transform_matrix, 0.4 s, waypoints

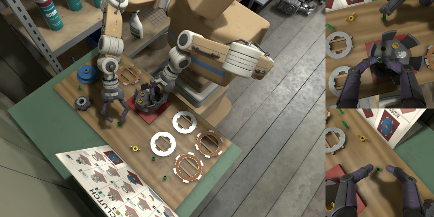R 591 2 76, 37 49 -79, 79 -61 0, 30, tips 0 -24 146, 0 23 146. L 421 55 97, 50 -7 -87, -15 -99 0, 9, tips 0 13 146, 0 -12 146. Base. Camera 731 404 970, -32 -30 -90, -72 70 2
right matrix: 0.485 0.791 0.372 0.591 0.624 -0.611 0.486 0.002 0.613 -0.003 -0.790 0.076; gripper: 0.030; thumb: 0.000 -0.024 0.146; index: 0.000 0.023 0.146
left matrix: 0.855 -0.148 0.497 0.421 -0.130 -0.989 -0.071 0.055 0.502 -0.004 -0.865 0.097; gripper: 0.009; thumb: 0.000 0.013 0.146; index: 0.000 -0.012 0.146
base: 0.000 0.000 0.000

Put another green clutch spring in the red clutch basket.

right matrix: 0.485 0.791 0.372 0.591 0.625 -0.611 0.486 0.002 0.612 -0.003 -0.791 0.076
left matrix: 0.855 -0.148 0.496 0.420 -0.130 -0.989 -0.071 0.055 0.501 -0.004 -0.865 0.086; gripper: 0.000; thumb: 0.000 0.005 0.143; index: 0.000 -0.001 0.142
